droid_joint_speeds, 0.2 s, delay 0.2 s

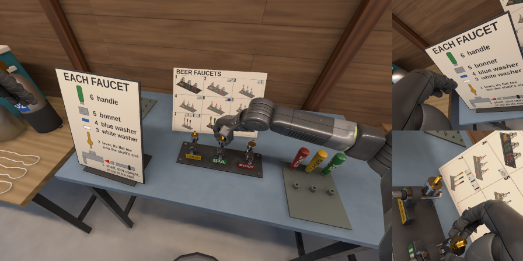R joints 68 54 -77 112 53 -60 40, 479 -185 128, -1 0 -100, 92 38 -1, 21, tips 15 31 123, 24 65 125, 6 67 125, -9 40 58, -21 40 53. L joints 88 61 -36 127 86 -115 57, 342 270 423, 0 0 -100, -100 0 0, 96, tips 15 12 123, 21 -106 124, 4 -106 125, -13 -107 122, -28 -104 102. Torso joints 385. Base. Head -9 45. Camera 72 -13 619, 69 -11 -71, -16 -99 0

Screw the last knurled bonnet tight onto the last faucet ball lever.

[-0.03, -0.49, 0.06, -0.14, -0.28, -1.21, 1.37, 0.94, -0.004, -0.017, 0.005, 0.002, 0.013, 0.006, 0.001, 0.011, 0.001, 0.000, 0.004, 0.001, -0.001, 0.004, -0.005, 0.00, 0.00, 0.00, 0.00, 0.00, 0.00, 0.01, 0.00, 0.000, 0.000, 0.000, 0.000, 0.000, 0.000, 0.000, 0.000, 0.000, 0.000, 0.000, 0.000, 0.000, 0.000, 0.000, 0.000, 0.000, 0.000, 0.00, 0.00, 0.00]
